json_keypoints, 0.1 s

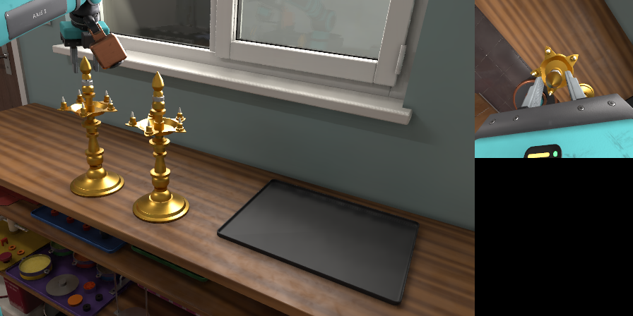R 543 -35 368, 23 20 -95, 66 -75 0, 43. Base. Camera -474 -572 622, 90 9 -42, 13 -99 6
{"arm": {"points": [515.6, -59.2, 482.4, 522.1, -11.4, 368.0, 563.9, -59.2, 368.1]}, "base": [0.0, 0.0, 0.000]}

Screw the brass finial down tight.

{"arm": {"points": [531.6, -60.0, 484.9, 516.2, -20.8, 368.1, 572.6, -49.8, 368.2]}, "base": [0.0, 0.1, 0.000]}
